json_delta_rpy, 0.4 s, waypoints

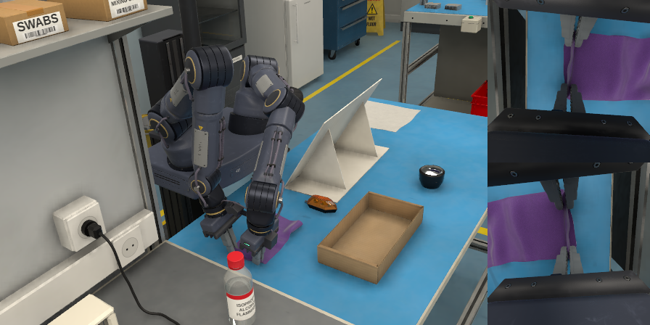R 301 -272 16, 20 11 -97, 4 -99 -10, 4. L 388 -269 15, -21 9 -97, -4 99 10, 6. Base. Camera 1096 -1091 880, -59 66 -47, 78 63 -8

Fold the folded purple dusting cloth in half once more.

{"right": {"position": {"x": -0.7, "y": 4.9, "z": -1.2}, "rotation": {"roll": 0.1, "pitch": 0.1, "yaw": 0.1}, "grip": 0.06}, "left": {"position": {"x": 0.1, "y": 5.4, "z": -2.9}, "rotation": {"roll": 0.6, "pitch": -0.3, "yaw": 0.2}, "grip": 0.06}, "base": {"forward": -0.2, "left": 0.0, "turn_left": 0.0}}
